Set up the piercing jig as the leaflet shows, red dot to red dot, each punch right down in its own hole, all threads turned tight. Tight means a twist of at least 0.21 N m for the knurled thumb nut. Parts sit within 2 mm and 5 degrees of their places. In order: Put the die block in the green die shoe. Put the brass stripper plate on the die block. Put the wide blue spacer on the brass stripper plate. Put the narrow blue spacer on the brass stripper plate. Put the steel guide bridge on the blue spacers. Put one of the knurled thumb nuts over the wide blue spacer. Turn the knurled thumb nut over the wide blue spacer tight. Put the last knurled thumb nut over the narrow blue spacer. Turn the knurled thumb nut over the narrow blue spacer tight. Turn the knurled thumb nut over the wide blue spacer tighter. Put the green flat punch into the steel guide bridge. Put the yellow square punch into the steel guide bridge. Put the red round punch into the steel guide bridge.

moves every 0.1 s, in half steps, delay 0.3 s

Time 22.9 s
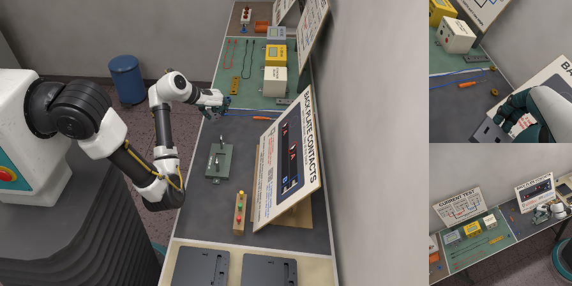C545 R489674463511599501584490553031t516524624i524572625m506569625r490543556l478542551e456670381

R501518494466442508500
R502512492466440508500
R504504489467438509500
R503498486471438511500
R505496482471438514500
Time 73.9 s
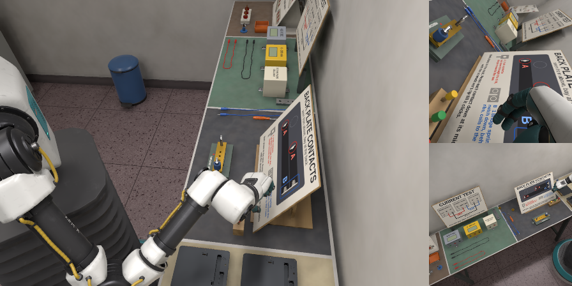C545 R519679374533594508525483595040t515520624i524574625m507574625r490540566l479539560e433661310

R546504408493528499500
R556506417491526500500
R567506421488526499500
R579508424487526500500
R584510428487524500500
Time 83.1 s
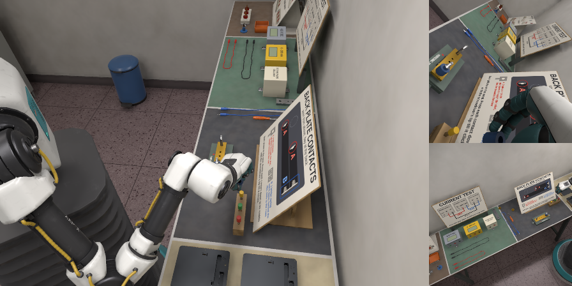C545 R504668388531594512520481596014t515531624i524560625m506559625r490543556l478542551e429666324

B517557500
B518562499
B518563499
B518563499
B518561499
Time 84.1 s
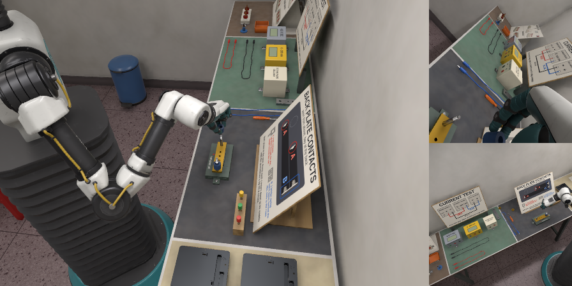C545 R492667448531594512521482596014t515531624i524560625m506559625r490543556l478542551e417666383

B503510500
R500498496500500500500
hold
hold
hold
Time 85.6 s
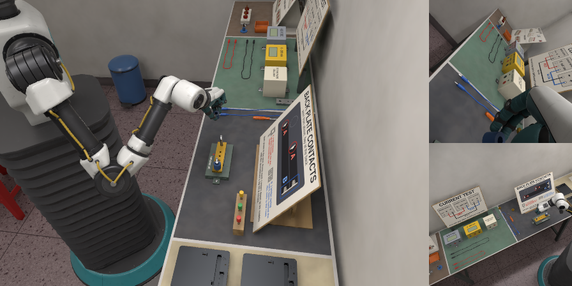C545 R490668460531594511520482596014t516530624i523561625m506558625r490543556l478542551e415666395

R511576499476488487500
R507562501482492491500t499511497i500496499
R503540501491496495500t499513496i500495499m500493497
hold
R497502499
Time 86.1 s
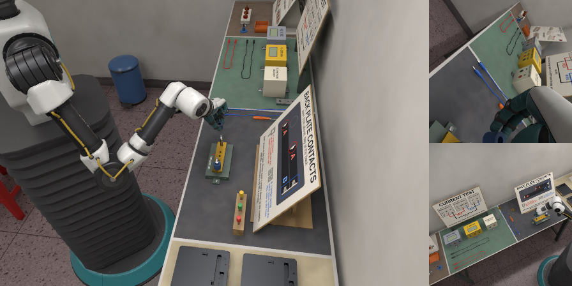C545 R492683459538593500511496599015t516530624i523561625m506558625r490543556l478542551e409672406

hold
hold
R497496504498500505500
R498498505497500508500
R498508505497500508500
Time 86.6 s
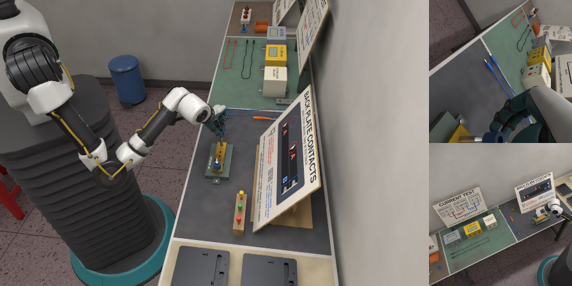C545 R493687459539592498510498599014t515531624i524561625m506559625r490543556l478542551e407672407

R499518503
R498522501
R497524499
R498526501
R498530501
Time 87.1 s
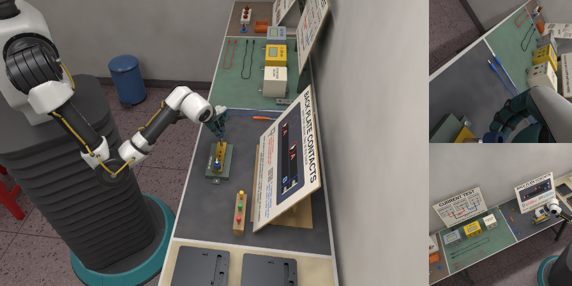C545 R493690459534594496510500599014t515531624i524561625m506559625r490543556l478542551e408672409

R496532502
R496528502
R498520501t499514496i499495498m500492496
R498512501
hold
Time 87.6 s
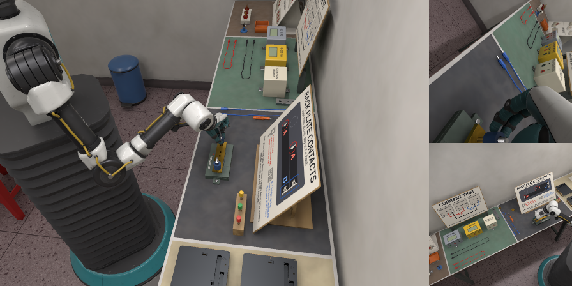C545 R492698459534594496510500599014t515531624i524561625m506559625r490543556l478542551e405673409

R496500502
hold
hold
Rt500507498i499498499m500496498
Rt501500500i500501500m500499500
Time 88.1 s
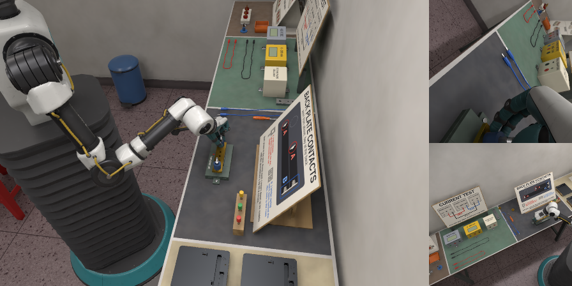C545 R492701459534594496510500599014t514531624i524560625m507559625r490543556l478542551e405673409

Rt500498500i500502500m500502500
R498498501t500496500i500504500m500504500
Rt500490500i500510501m500513500r500499502l500499501
Rt501489500i500511501m500516500r500500504l501497503
Rt501493500m500510500r500499505l500499504
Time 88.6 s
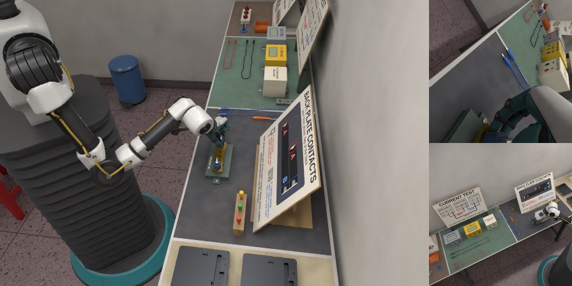C545 R492701459534594496510500599019t514528624i523563625m507561625r490543556l478542551e405673409

Rt501498500i500504500r500497505l501499503
Rr500497504l501499506
Rr500498503
Rr500500502
Rr500500502
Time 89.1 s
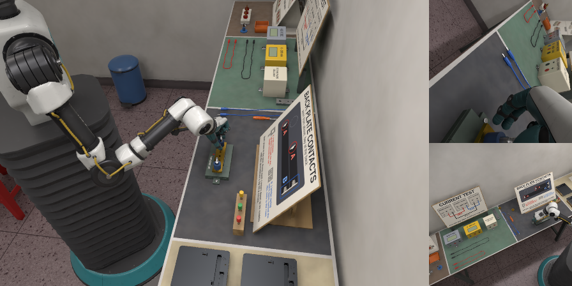C545 R492701459534594496510500599041t515519624i523574626m507575625r490540563l479539556e405673409

hold
Rr500500501
hold
R499482503t500497500i500503500m500502500
R499454503
R499422507502500499500
R498400514507502501500
R498394529515504504500
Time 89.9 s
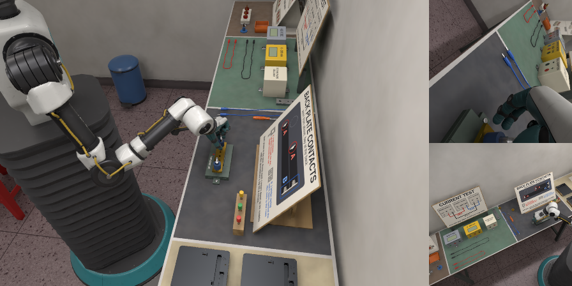C545 R492699459534594496510500599043t515518624i523575626m507576625r490540566l479539559e406673409

R499398549522506505500
R499414555525506506500
R499432549522504505500
R498458529515502504500
R497480512
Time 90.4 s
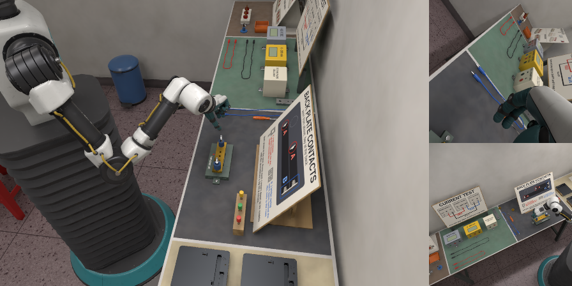C545 R492675467532594507514488598046t515516624i523577625m507577625r490540566l479539559e415670413

hold
hold
R499498503
B502501501
B506502505
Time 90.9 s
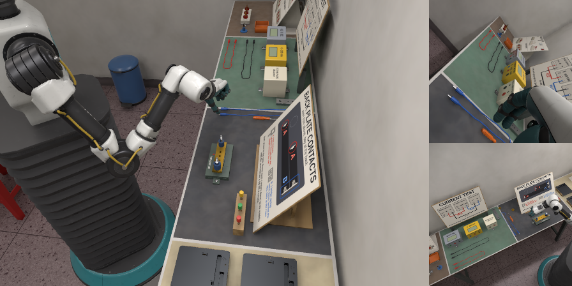C545 R492667472530594515515480597046t515516624i523577625m507577625r490540566l479539559e417670415

B513505511
B520508516
B527511521
B532513526
B537515530
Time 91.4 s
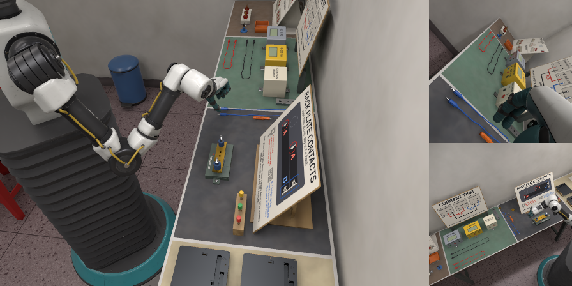C545 R494667478530594516513479597046t515516624i523577625m507577625r490540566l479539559e421670421

B541517533
R498498501 B545518535
B547519538
B549520539
B549520539
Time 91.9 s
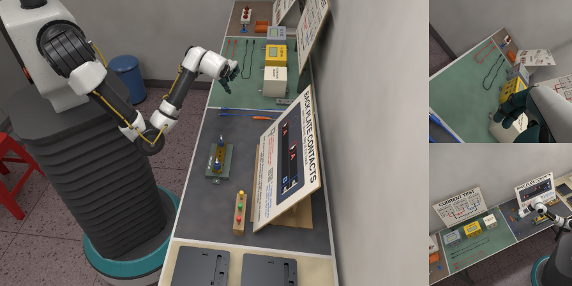C545 R505668509528594519503480598046t515516624i523577625m507577625r490540566l479539559e439670445

B549520539
B546520538
B543518535
B540516532
B536514529
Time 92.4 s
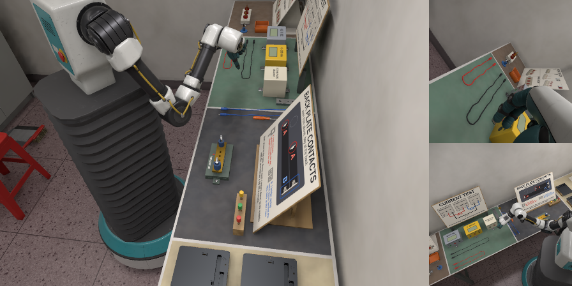C545 R513668552525594522489480597046t515516624i523577625m507577625r490540566l479539559e457670479

B530512525
B524510519
B518507514
B511504509
hold
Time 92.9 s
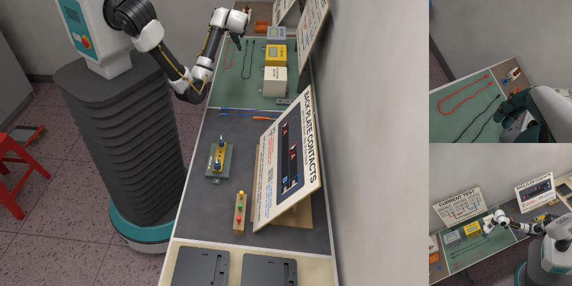C545 R515668584522594525478480596046t515516624i523577625m507577625r490540566l479539559e467670503

hold
hold
hold
hold
hold
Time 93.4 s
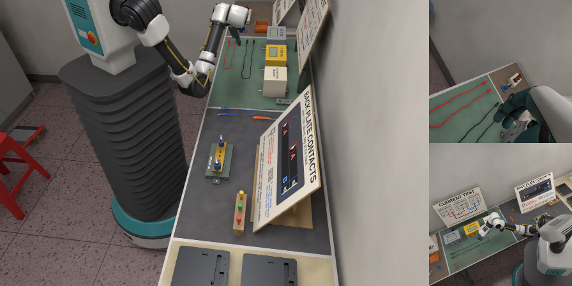C545 R515668590522594526476480595046t515516624i523577625m507577625r490540566l479539559e468670507

hold
hold
R500498496
R517500481498504502500
R539504461496508502500
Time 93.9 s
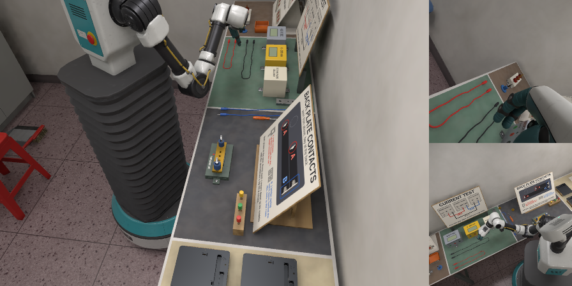C545 R515668591522594525476480595046t515516624i523577625m507577625r490540566l479539559e468670508

R560508438492510504500
R573510425490512506500
R579510421492514506500
R577510421492516506500
R575510419490516506500
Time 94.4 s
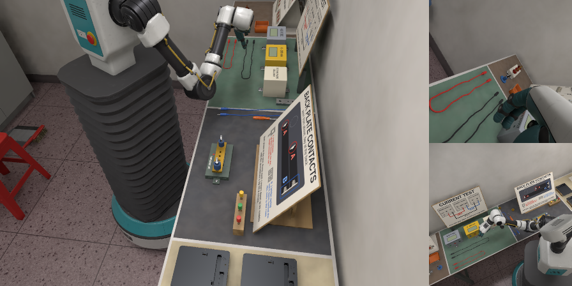C545 R525670580521596520482483597046t515516624i523577625m507577625r490540566l479539559e481663490

R577510419490514508500
R577512417492514508500
R575512417492514510500
R573514413492514512500
R573514413492514512500
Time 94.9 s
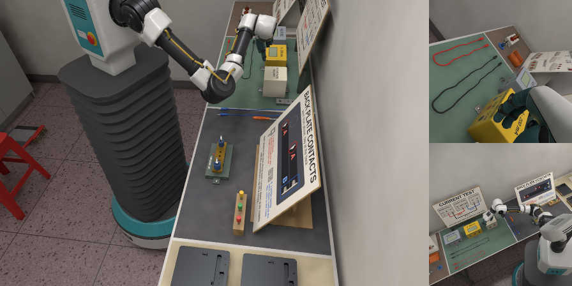C545 R546673559516598510496490599046t515516624i523577625m507577625r490540566l479539559e494643467

R573514413492514512500
R571516416494512514500
R564528434494510512500
R553546460496508508500
R528562485
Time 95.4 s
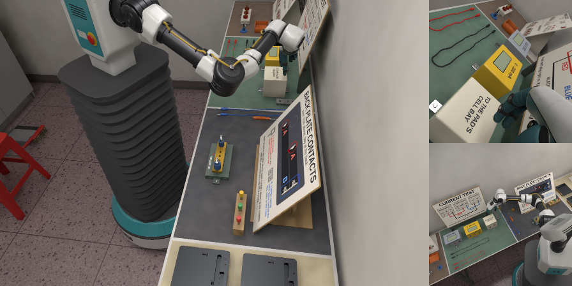C545 R565678535505600502509497600046t515516624i523577625m507577625r490540566l479539559e500630462

R508568500
R498572504
R496568502
R496562500
R496550500
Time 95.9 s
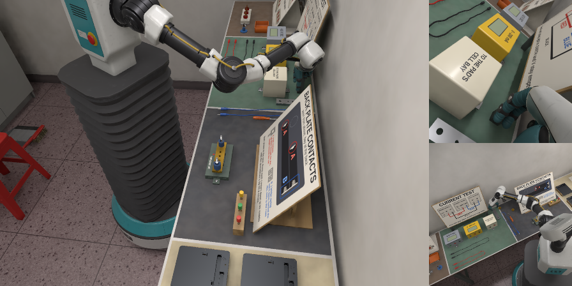C545 R575693528500600501514499599046t515516624i523577625m507577625r490540566l479539559e500639474

R496528502
hold
hold
hold
hold
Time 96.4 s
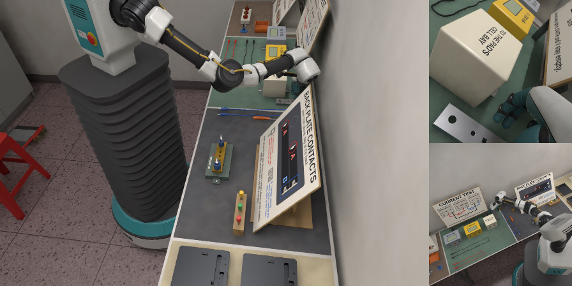C545 R575706528500600500514500599046t515516624i523577625m507577625r490540566l479539559e499643480

hold
R498496498
hold
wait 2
R494508500
R492520500498502500500
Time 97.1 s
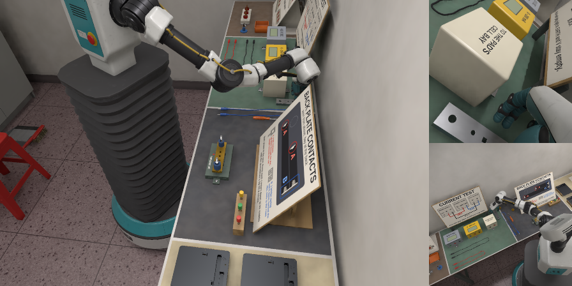C545 R575706527500600500514500599046t515516624i523577625m507577625r490540566l479539559e499643480

R492526500
R496520500500500500500
R496510502
hold
hold
hold
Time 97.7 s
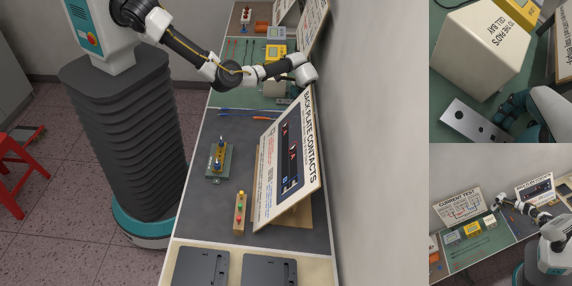C545 R574712527500600500515500599046t515516624i523577625m507577625r490540566l479539559e498645483

Rt500506500i500495500m500495500
hold
Ri500495500
Rt500504500i500495500m500495500
Rt500504500i500495500
Rt500504500i500494500m500495500
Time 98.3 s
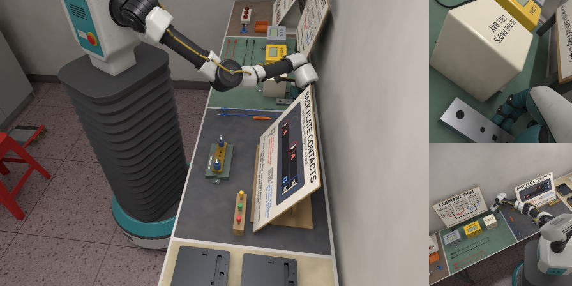C545 R574712528500600500514500599036t515522624i523572625m507572625r490540566l479539559e498645483

Rt500501500i500498500m499499500
Rt501512497i499494498m499495498r500501499l500501499
Rt502524493i499488496m499490496r500500497l500500498
Rt503531489i498484495m500485494l501500497
R498490500r500500497l501500497
R498480500i498483495m499485494r500500497
R496466500r500500497l501500498
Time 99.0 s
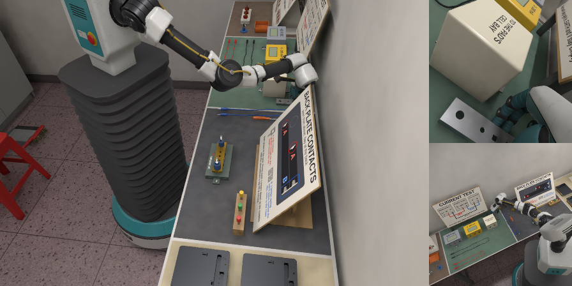C545 R574712528500600500514500599029t515525624i524569625m506569625r490540564l479539558e498645483

R496454500r500500497l500500498
R496456500
R496470500t503530489m500485495r500501497l500500498
hold
hold
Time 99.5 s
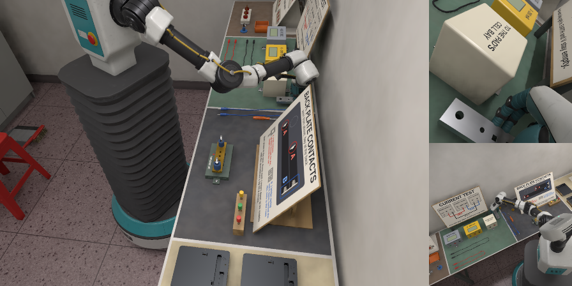C545 R574706528500600500515500599028t515525624i524569625m506569625r490540560l479539554e498643478

R498494500r500501499l500501499
R496478498
R494450494
R494418490m499485494r499501499l500501499
R492394488
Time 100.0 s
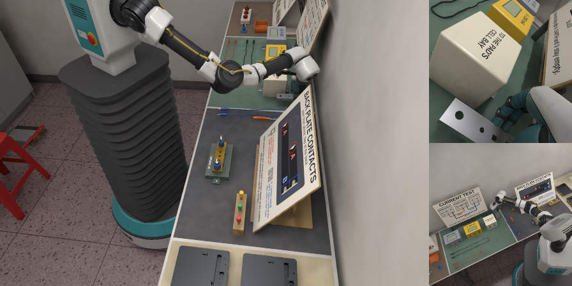C545 R574704528500600500515500599028t515525624i524568625m507569625r490541557l479540552e498643477

R484390497502504500500
R474402515504508498500r500502499l500501499
R459428539506514496500
R444452566510520492500
R433474584512524490500
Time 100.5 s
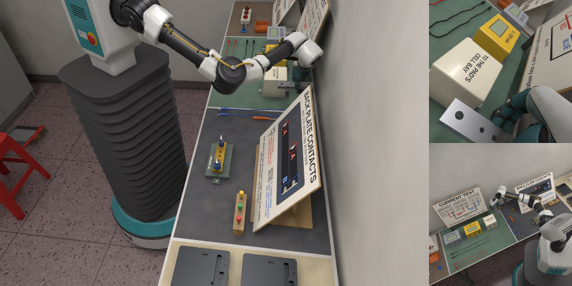C545 R572683526501600501516499599028t515525624i524568625m507569625r490542556l478541551e500629462

R427480595514526490500
R427478591516530489500
R431476578518534487500
R436474560518540485500
R439470542518548485500
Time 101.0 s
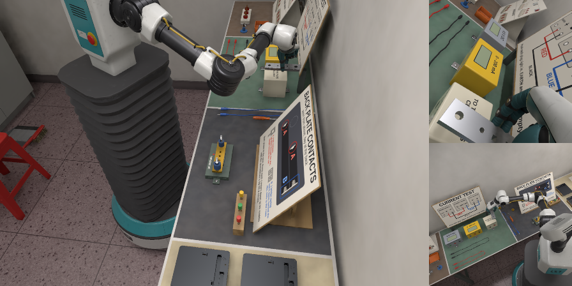C545 R557673546510599508535489593028t515525624i524568625m507569625r490543555l478542550e495633456

R449468522516548487500
R460472507514540490500
R476480501508526494500
R490490498502512498500
hold
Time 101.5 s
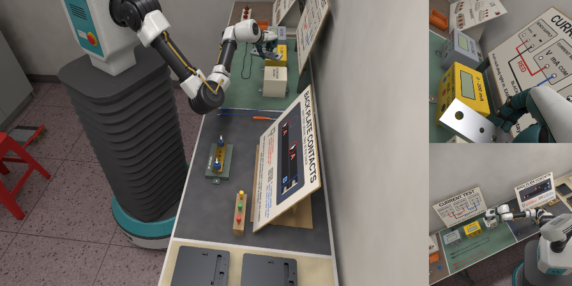C545 R543667558526595516565470570028t515525624i524568625m507568625r490543555l478542550e476660470

hold
R498494502
hold
hold
R496494504
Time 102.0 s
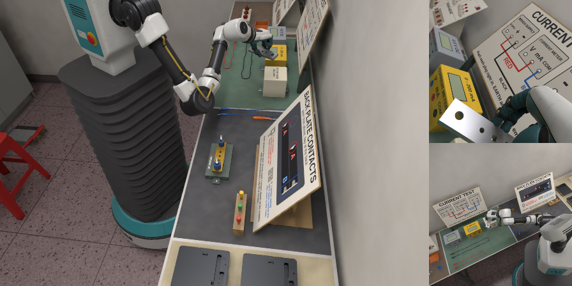C545 R541666557529594516570468564028t515525624i524568625m507568625r490543555l478542550e473663472

hold
R496496504
hold
hold
R498494500
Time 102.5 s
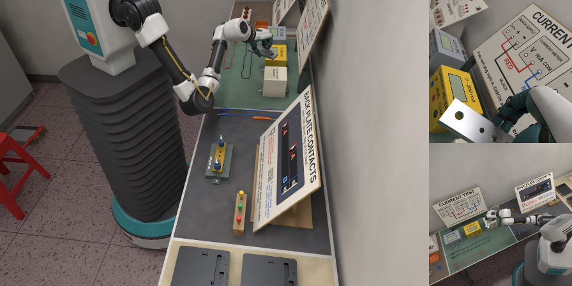C545 R541666558529594516570468564028t515525624i524568625m507568625r490543555l478542550e472664473

B498501493
B494502482
B490504468
R492492498502500498500 B487506457
B483507446
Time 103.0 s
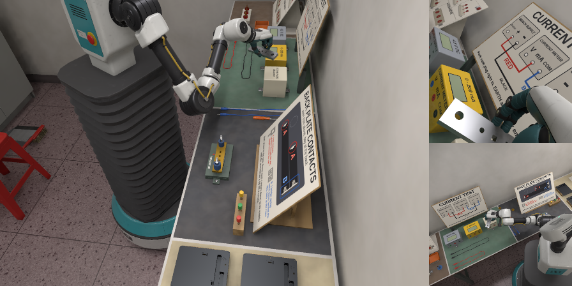C545 R541666556529594515571468563028t515525624i524568625m507568625r490543555l478542550e470664471

B480508437
B478510429
B477511425
B477511424
B477511424
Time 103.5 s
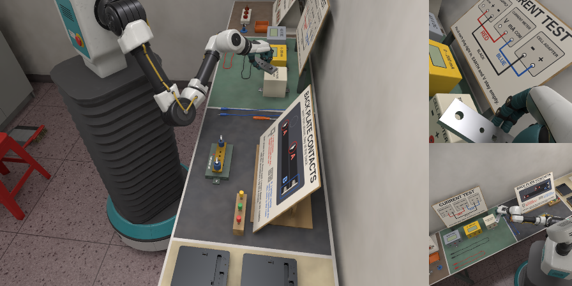C545 R536666524532594510581467548028t515525624i524568625m507568625r490543555l478542550e448664453

B478510426
B479509432
B481509439
B484507448
B487505458
